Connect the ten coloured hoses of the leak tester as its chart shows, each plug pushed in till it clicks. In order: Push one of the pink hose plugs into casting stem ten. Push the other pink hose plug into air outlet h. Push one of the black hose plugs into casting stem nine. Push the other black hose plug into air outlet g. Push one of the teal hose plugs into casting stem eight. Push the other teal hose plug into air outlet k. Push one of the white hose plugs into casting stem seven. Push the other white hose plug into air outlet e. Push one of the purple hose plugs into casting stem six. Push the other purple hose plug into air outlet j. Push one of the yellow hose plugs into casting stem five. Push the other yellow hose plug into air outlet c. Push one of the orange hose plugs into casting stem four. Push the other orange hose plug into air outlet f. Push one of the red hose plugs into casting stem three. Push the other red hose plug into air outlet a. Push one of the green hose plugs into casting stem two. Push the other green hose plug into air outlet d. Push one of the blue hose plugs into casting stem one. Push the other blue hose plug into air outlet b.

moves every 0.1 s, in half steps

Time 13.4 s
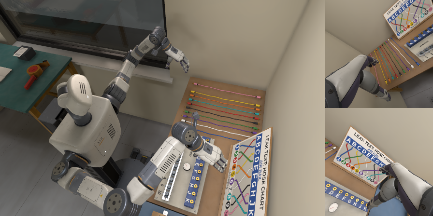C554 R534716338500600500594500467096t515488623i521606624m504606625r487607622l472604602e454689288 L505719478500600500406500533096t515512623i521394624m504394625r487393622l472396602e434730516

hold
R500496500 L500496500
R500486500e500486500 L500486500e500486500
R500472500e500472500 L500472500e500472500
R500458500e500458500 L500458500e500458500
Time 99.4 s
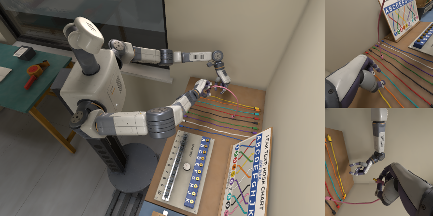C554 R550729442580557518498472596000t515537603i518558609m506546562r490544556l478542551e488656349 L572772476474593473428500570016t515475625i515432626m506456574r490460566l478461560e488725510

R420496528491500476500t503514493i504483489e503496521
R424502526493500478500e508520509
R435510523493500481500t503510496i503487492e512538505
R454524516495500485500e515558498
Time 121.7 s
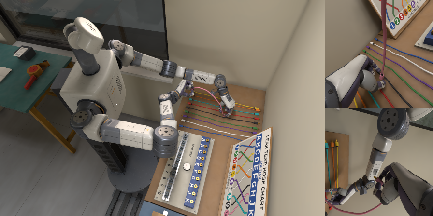C554 R529734449590540515493480598001t521537603i518559609m506546562r490544556l478542551e490683343 L578792446484598490428495569017t515476625i515431626m507457574r490460566l478461560e493730488

Rt499510496i503487492
hold
hold
hold
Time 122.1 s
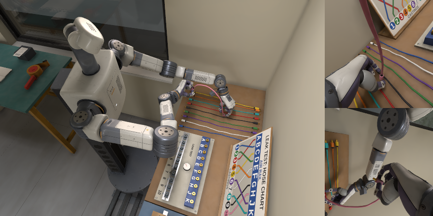C554 R529734449590540515493480598000t518537603i523559610m506546562r490544556l478542551e490683343 L578792446484598490428495569017t515476625i515431626m507457574r490460566l478461560e493730488

hold
hold
hold
hold
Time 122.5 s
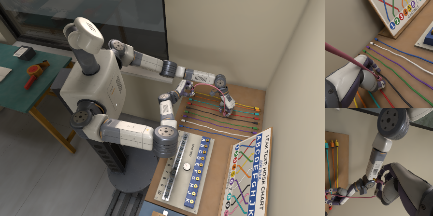C554 R529734449590540515493480598000t517537603i523559610m506546562r490544556l478542551e490683343 L578792446484598490428495569017t515476625i515431626m507457574r490460566l478461560e493730488

hold
hold
hold
L503500505493502502500
L506500511487502502500
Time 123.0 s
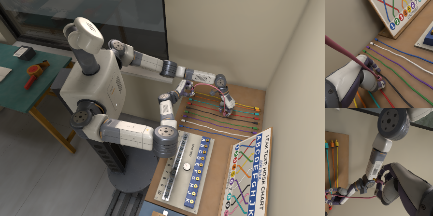C554 R529734449590540515493480598000t517537603i523559610m506546562r490544556l478542551e490683343 L579792446484598488428497570017t515476625i515431626m507457574r490460566l478461560e493730488

L508498512485502502500
L506498508486500501500
Ri498486491 L503498505489500501500
L502500504492500501500
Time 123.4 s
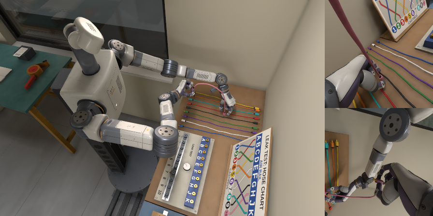C554 R529734449590540515493480598000t517537603i525558609m506546562r490544556l478542551e490683343 L580792447483596479429502570017t515476625i515431626m507457574r490460566l478461560e494728487

hold
hold
hold
Rt504510495i495487490
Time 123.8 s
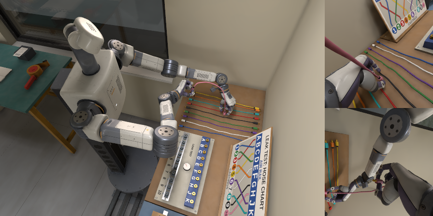C554 R529734449590540515493480598000t517537604i526557609m506546562r490544556l478542551e490683343 L580792448483596478429503570017t515476625i515431626m507457574r490460566l478461560e495727487

hold
hold
Ri499487491
hold
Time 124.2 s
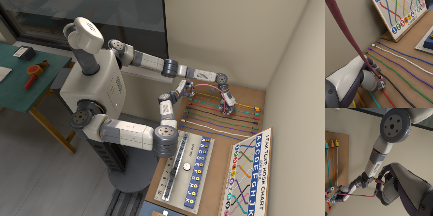C554 R529734449590540515493480598001t518536603i520558609m506546562r490544556l478542551e490683343 L580792448483596478429503570017t515476625i515431626m507457574r490460566l478461560e495727487

hold
Ri501488492
hold
hold
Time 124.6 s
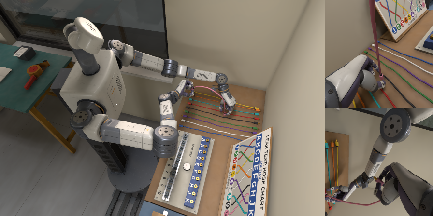C554 R529734449590540515493480598001t519536603i518559609m506546562r490544556l478542551e490683343 L580792448483596478429503570017t515476625i515431626m507457574r490460566l478461560e495727487

hold
hold
hold
hold
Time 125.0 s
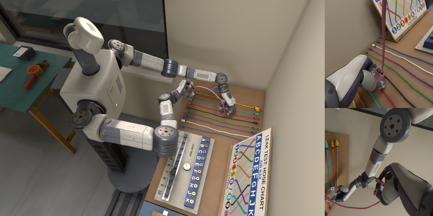C554 R529734449590540515493480598001t519536603i518559609m506546562r490544556l478542551e490683343 L580792448483596478429503570017t515476625i515431626m507457574r490460566l478461560e495727487

hold
hold
hold
L501500496510500498500
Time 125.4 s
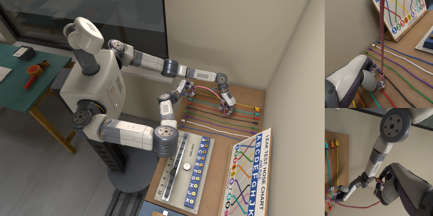C554 R529734449590540515493480598001t519536603i518559609m506546562r490544556l478542551e490683343 L580792448483596478429503570017t515476625i515431626m507457574r490460566l478461560e495727487

Rt500510496 L499500492520500496500
L499500486524498494500
L498502487524498494500
L499502489521498494500
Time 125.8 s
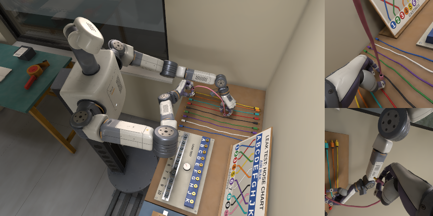C554 R529734449590540515493480598001t518536603i518559609m506546562r490544556l478542551e490683343 L580792446486599494428494569017t515476625i515431626m507457574r490460566l478461560e493729487

L499502492518500495500
L499502492514500496500
L500500494513500498500
L500500494510500498500
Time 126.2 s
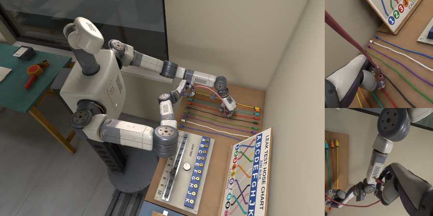C554 R529734449590540515493480598001t518536603i518559609m506546562r490544556l478542551e490683343 L580793445489599503428489568017t515476625i515431626m507457574r490460566l478461560e493730487

L501500496508500499500
L500500497506500500500
hold
hold
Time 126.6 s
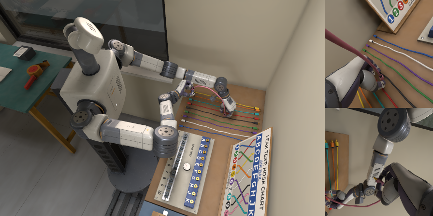C554 R529734449590540515493480598001t518536603i518559609m506546562r490544556l478542551e490683343 L580793445489599507428487568017t515476625i515431626m507457574r490460566l478461560e493729486

hold
Rt500510495i503487492 Lt500493500i500507500
hold
Lt500494500i500508500
